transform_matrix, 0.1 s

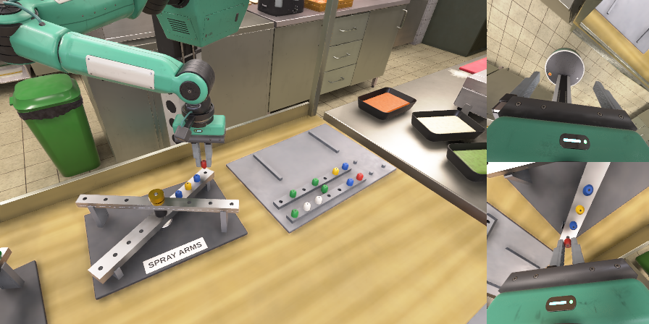R 442 -500 88, 0 0 -100, -85 -53 -1, 14. L 370 26 353, 1 0 -100, 0 -100 0, 110. Base. Camera 823 -899 549, -42 64 -65, 83 56 1
right matrix: 0.532 -0.847 0.005 0.442 -0.847 -0.532 0.003 -0.500 0.000 -0.006 -1.000 0.088; gripper: 0.014
left matrix: 1.000 0.000 0.006 0.370 0.000 -1.000 -0.004 0.026 0.006 0.004 -1.000 0.353; gripper: 0.110
base: 0.000 0.000 0.000

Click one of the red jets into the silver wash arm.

right matrix: 0.532 -0.847 0.005 0.441 -0.847 -0.532 0.003 -0.498 0.000 -0.005 -1.000 0.080; gripper: 0.000
left matrix: 1.000 0.000 0.007 0.370 0.000 -1.000 -0.005 0.026 0.007 0.005 -1.000 0.353
